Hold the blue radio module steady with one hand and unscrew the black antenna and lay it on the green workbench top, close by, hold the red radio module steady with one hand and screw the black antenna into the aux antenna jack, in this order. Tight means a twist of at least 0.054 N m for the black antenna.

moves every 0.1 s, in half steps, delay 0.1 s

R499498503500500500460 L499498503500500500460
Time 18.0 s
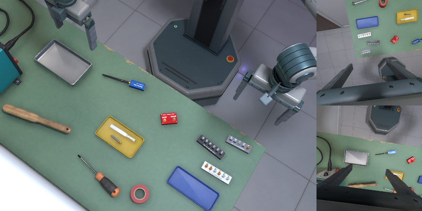C567 R446722406500600500582500443128e435689483 L584719344500600500418500557128e655687375

R503504505496504493460e495504507 L485504511500506500460e495494499
R508514509492512482460e481510527 L464514523500514500460e487484498
R511522515489518472460e470516545 L439524539500524500464e474472494
R512526516487522466460e466520554 L417534552500532500500e461466492
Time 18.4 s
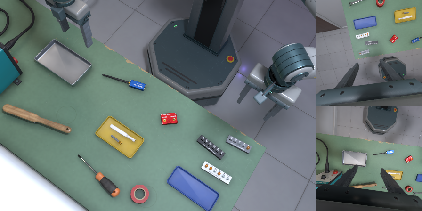C567 R447723407506600497580494440088e434689485 L581721346500600500421500561064e655686375

R513526515488522463460e470526552 L405540559500536500500e446480487
R515524514488522463474 L401546561500538500500e433496483
R517524513490520462500 L401546561500538500500
R517524513490520462500 L401546561500540500500
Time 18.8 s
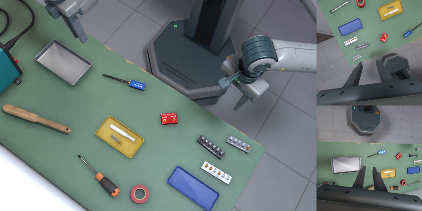C567 R449728409526596488567474431026e428694495 L565728356501600500436500576052e647682373

R514524513492520461500 L399544562499540503500
R512522514492520461500 L399546562499540503500
R515522514493520460500 L399546562501538502500
R515520514494518462500 L401546561500538500500e404520493
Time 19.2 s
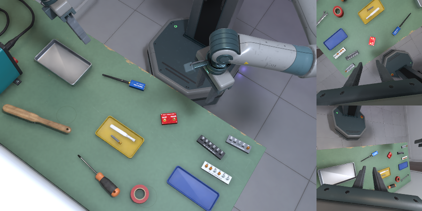C567 R452732411545587479550456426026e424703503 L547736366500600500456500590052e633685370

R513520515496518461500 L400544559500540500500e400516497
R514520513496516461500 L400546559501540502500e400516502
R513522515498516460500 L401546561501540502500e397526506
R515520514500514459500e504566532 L401546561499538503500e398526510
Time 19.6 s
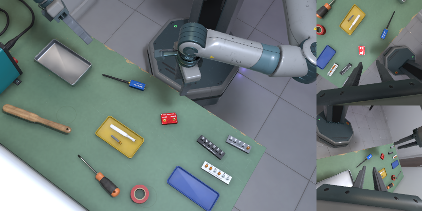C567 R454737413561574471530445422026e422713512 L529745376501600500479500598052e615688369

R511514512516530459500 L403546560498538501500
R508508507545550458500 L403546560498540501500
R504500502571566459500 L404546557501540502500
R503498501585574459500 L404550557501540502500
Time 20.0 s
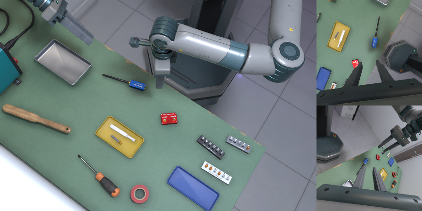C567 R455739415571561467499453412026e422722518 L512753387501600500502500600052e597692372

R503498501590576460500 L416564550501538502500
R503498501592578459500 L435582539498538501500
R503498501589578458500e492468502 L460594527499530503500e458552519
R504496500589578458500 L482594513499518503500
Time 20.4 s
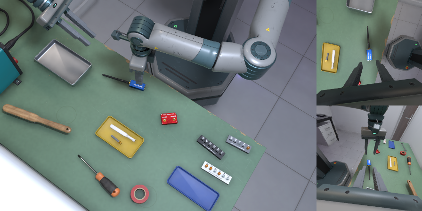C567 R455739415572562467452510413026e421718518 L497765395501600500525500597052e581699377

R504496502571560467500e493466504 L498570504
R504496502542536481500 L503538501
hold
L503500501
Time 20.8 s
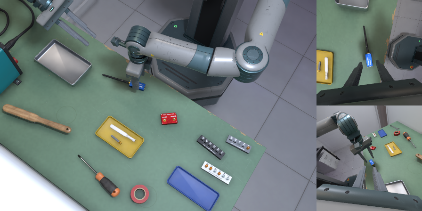C567 R455739415572561467433548444026e420713520 L496777396500600500531500595052e579706378

R503498501
hold
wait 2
R507496501 L505496501
hold
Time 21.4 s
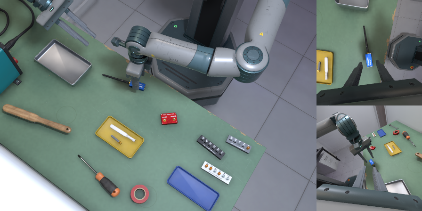C567 R455739415572561467433548444026e420712520 L496777396500600500530500595052e579706378

hold
hold
hold
L502526499
L500550500
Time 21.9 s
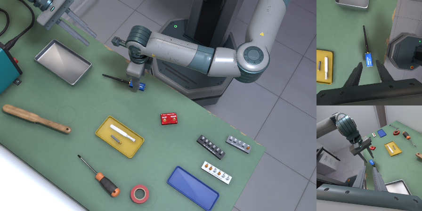C567 R456739415572561467433548444026e420712520 L496777396500600500530500595052e580706378

L500562500
L500552500
L502532499
hold
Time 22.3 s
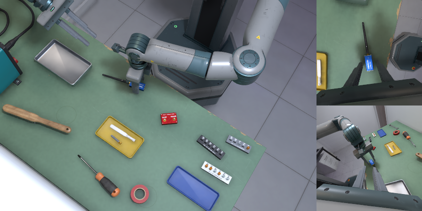C567 R456739415572561467433548444026e420712520 L496787396500600500530500595052e579711379

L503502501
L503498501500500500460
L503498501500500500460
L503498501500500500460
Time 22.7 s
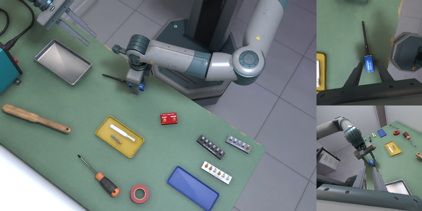C567 R456739415572561467433548444026e420712520 L496788396500600500530500595038e579713379

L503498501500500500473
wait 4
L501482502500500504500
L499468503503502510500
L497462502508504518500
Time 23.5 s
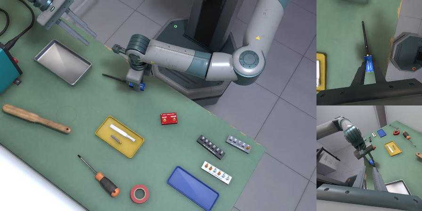C567 R456739415572561467433548444026e420712520 L496786396499600500531500595027e579712379

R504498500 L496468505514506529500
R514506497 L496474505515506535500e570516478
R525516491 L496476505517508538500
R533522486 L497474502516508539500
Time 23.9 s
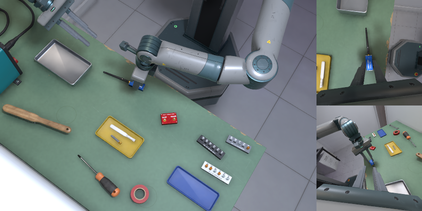C567 R457740414572561467433548444026e420713520 L495781396483598508534499594020e588713376

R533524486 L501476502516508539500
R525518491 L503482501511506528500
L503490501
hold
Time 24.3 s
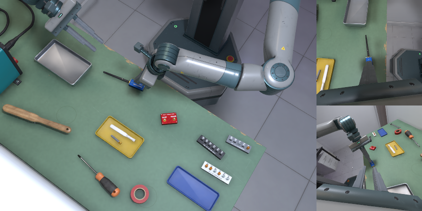C567 R462744412572561467433548444026e421715519 L495778396464592517538498592000e602718373

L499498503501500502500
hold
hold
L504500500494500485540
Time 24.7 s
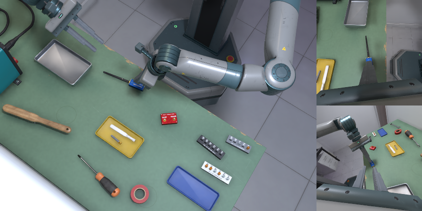C567 R461744412572561467433548444026e421715519 L494778396463591517538498592000e603718373

L506500499487500473540
L504498500481502463540
L506498499479500459525
L508496498481500458500
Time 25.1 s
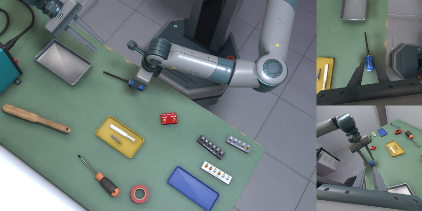C567 R462744412572561467433548444026e421715519 L495778396478597510539499592052e596714374

L510496497482500460500
L508496498486500471500
hold
hold
